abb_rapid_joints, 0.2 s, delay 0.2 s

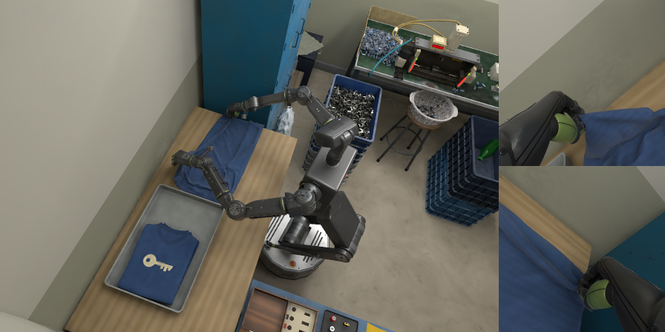R joints 96 31 -124 64 -103 27 -137, 693 -227 844, 12 0 -99, 98 15 12, 0, tips 15 49 120, 17 60 126, 4 54 124, -13 51 122, -28 53 110. L joints 68 35 -62 69 32 -48 43, 733 252 923, 38 1 -92, -92 -3 -38, 0, tips 16 -48 121, 20 -61 126, 4 -57 124, -12 -53 122, -28 -55 109. Torso joints 367. Base. Camera 27 1003 2490, 20 -50 -84, -86 -50 9
T_ROB_R: MoveAbsJ [95.9,30.8,-123.5,64.4,-103.0,26.7,-137.1], vmax, fine, tool0;
T_ROB_R: g_MoveTo 0.0;
T_ROB_R: Set_thumb [15.1,49.2,120.2];
T_ROB_R: Set_index [17.2,59.5,125.9];
T_ROB_R: Set_middle [3.5,53.7,123.7];
T_ROB_R: Set_ring [-12.6,51.0,121.8];
T_ROB_R: Set_little [-27.9,52.9,109.7];
T_ROB_L: MoveAbsJ [68.3,34.6,-61.7,69.0,31.7,-47.8,42.5], vmax, fine, tool0;
T_ROB_L: g_MoveTo 0.0;
T_ROB_L: Set_thumb [15.5,-48.1,120.8];
T_ROB_L: Set_index [20.1,-60.6,125.7];
T_ROB_L: Set_middle [3.5,-56.7,124.4];
T_ROB_L: Set_ring [-12.4,-53.1,121.7];
T_ROB_L: Set_little [-28.0,-55.0,109.4];
Set_torso [366.9];
Set_base [0.0,0.0,0.0];

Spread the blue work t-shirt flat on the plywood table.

T_ROB_R: MoveAbsJ [95.8,30.7,-123.4,64.2,-102.8,26.7,-137.4], vmax, fine, tool0;
T_ROB_R: Set_thumb [19.0,69.5,109.0];
T_ROB_R: Set_index [19.5,37.6,116.9];
T_ROB_R: Set_middle [4.3,48.7,121.5];
T_ROB_R: Set_ring [-12.6,51.9,121.8];
T_ROB_R: Set_little [-27.8,52.8,109.7];
T_ROB_L: MoveAbsJ [68.6,34.6,-61.8,69.4,32.6,-49.0,42.2], vmax, fine, tool0;
T_ROB_L: Set_thumb [18.8,-69.9,108.8];
T_ROB_L: Set_index [19.7,-40.5,117.5];
T_ROB_L: Set_middle [4.5,-50.0,121.9];
T_ROB_L: Set_little [-27.9,-55.0,109.4];
Set_base [-0.3,-0.1,0.0];
